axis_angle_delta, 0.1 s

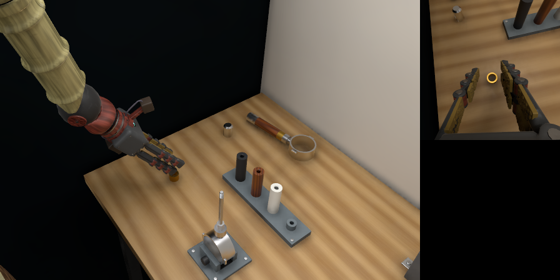R 616 29 74, 54 -28 -79, -46 -89 0, 42. Base. Camera 117 -488 805, 57 45 -69, 62 -78 0

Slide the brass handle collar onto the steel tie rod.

position: 0.2 -0.3 -1.5; rotation: -0.01 0.34 -0.94 0.1
base: 0.0 0.0 0.0
